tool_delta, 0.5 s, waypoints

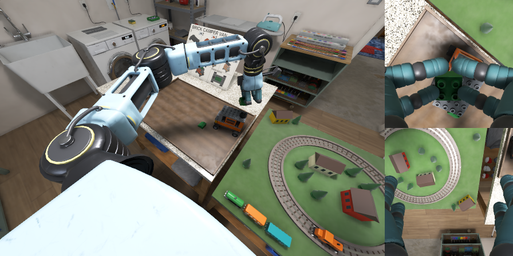R 444 108 194, 0 100 0, -76 0 65, 112, tips 19 -66 131, 19 66 131, -19 66 131, -19 -66 131. L 239 362 421, 25 97 0, -3 1 -100, 2, tips 19 10 107, 19 -8 106, -19 -18 109, -19 18 109. Base. Head 40 53. Camera 1409, 0 80 60, 100 0 0

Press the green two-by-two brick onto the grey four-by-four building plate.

R500500500500500500500i500500500m500500500 L463534523486500550499t500500500i500499500m500507496r500493496 B500500500
